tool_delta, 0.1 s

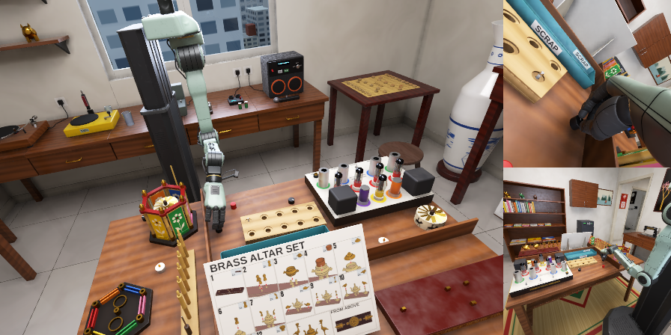R -222 782 765, -21 94 -26, 20 -22 -95, 1, tips 18 47 148, 31 68 150, 8 67 150, -13 48 80. Base. Camera 818, -6 56 82, 99 10 0

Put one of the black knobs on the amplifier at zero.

R511497499500500500502t502498501i500500500m500500501r500500500 B500500500
